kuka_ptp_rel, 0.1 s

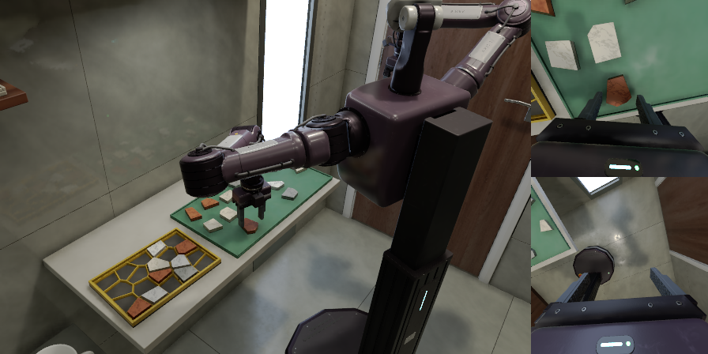R joints 8 133 6 122 -75 43 128, 355 -366 313, 0 0 -100, 0 -100 0, 110. L joints 70 82 -90 136 -78 -16 -39, 288 290 46, 0 0 -100, -2 -100 0, 61. Torso joints 749. Base. Camera -572 862 908, 67 -48 -56, -56 -82 3

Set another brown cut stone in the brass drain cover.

; hold
